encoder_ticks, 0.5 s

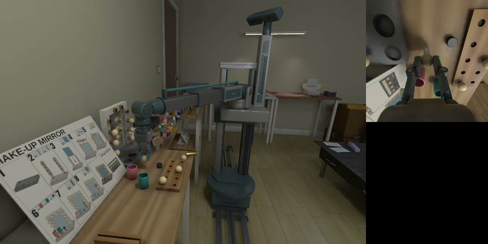R joints 32 91 229 234 -3 -92 146, 823 -496 69, -4 -3 -100, -3 100 -3, 27. Torso joints 573. Base. Camera 1605 -189 492, -94 -15 -29, -16 99 1
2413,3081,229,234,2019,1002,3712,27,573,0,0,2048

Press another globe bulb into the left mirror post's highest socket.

2420,3144,229,234,1910,1026,3121,0,573,0,0,2048
